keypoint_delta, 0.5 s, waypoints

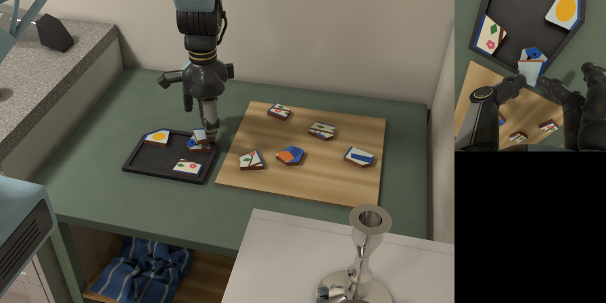R -66 743 1002, 1 100 -1, -23 1 97, 18, tips 0 -19 176, 30 97 176, 0 22 178, -30 95 176. Camera 1587, -2 63 77, 100 3 0

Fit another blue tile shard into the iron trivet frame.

R436508514488500512510499485t500507497i500498501m500489496r500500500
